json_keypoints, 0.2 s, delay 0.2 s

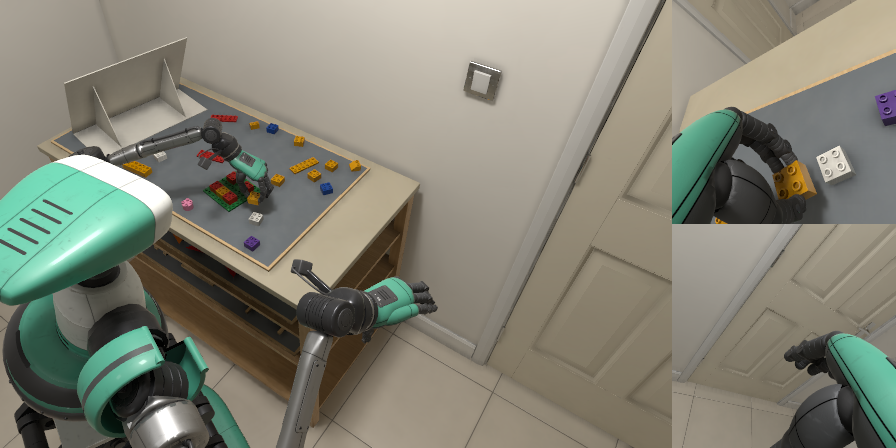R 469 -356 330, 27 0 -96, 96 1 27, 96, tips 15 -12 123, 21 106 124, 4 106 125, -13 107 122, -28 104 102. L 526 293 78, 0 0 -100, -65 76 0, 26, tips 15 -25 124, 23 -66 126, 6 -66 125, -10 -42 57, -22 -41 52. Base. Camera 100 -685 1071, 41 55 -73, 82 -57 2
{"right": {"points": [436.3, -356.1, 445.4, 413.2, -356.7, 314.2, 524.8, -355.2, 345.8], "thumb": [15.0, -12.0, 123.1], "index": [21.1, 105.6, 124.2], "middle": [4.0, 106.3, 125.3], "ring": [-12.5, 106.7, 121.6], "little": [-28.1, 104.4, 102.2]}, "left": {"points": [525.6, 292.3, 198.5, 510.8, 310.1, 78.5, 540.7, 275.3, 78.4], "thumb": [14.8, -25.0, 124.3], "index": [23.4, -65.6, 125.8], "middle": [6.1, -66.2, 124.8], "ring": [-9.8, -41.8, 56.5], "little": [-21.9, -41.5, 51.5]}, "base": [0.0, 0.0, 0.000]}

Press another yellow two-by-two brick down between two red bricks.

{"right": {"points": [436.6, -356.1, 445.3, 413.5, -356.8, 314.1, 525.1, -355.2, 345.6]}, "left": {"points": [513.8, 363.6, 195.6, 509.9, 378.6, 75.6, 518.9, 348.7, 75.6], "thumb": [17.9, -50.6, 116.3], "index": [21.6, -51.3, 121.6], "middle": [5.6, -54.9, 120.1], "ring": [-10.8, -42.7, 55.6], "little": [-21.7, -41.9, 51.1]}, "base": [0.1, -0.1, 0.000]}
